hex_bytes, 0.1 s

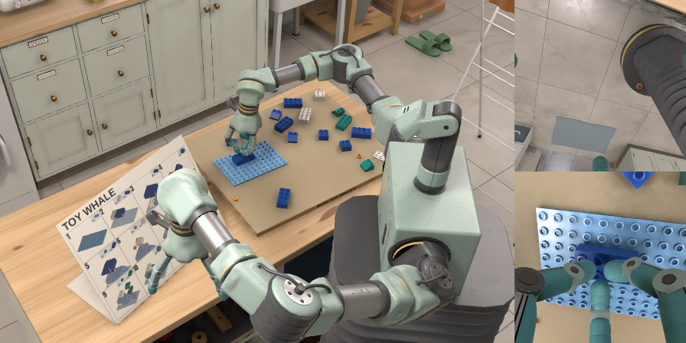R -37 1299 1481, -12 99 -2, 99 12 12, 9, tips 0 -13 145, 11 6 144, -10 6 144. L -126 1054 813, 0 100 0, 10 0 99, 142, tips 0 82 147, 71 -41 147, -71 -41 147. Base. Camera 2253, 1 68 73, 100 -1 0

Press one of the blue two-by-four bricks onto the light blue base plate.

7FD7FE80B7FC8168D4F208008417D67A97CE7CA8517CF7CD800800800800800800000800800800800800800800800800800800800
